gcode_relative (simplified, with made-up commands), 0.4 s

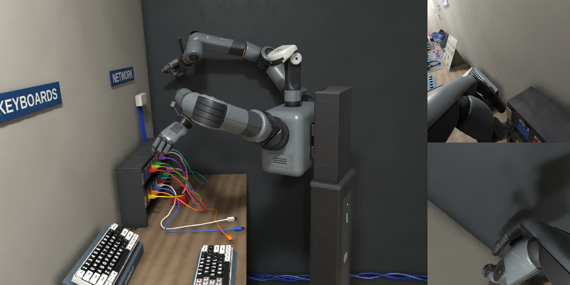R 705 -32 558, 84 35 -42, 26 -93 -27, 9, tips 26 28 124, 25 64 125, 6 44 75, -13 40 67. L 450 356 290, 54 11 -84, 19 -98 0, 9, tips 25 -29 124, 25 -65 124, 6 -43 75, -13 -40 67. Base. Camera -502 1408 674, 54 -81 -25, -84 -54 -5

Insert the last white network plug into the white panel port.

T1 G91 G1 X0.0 Y0.0 Z0.0 A0.0 B0.0 C0.0 S9.9
M100 (base) -1.7 0.0 1.2
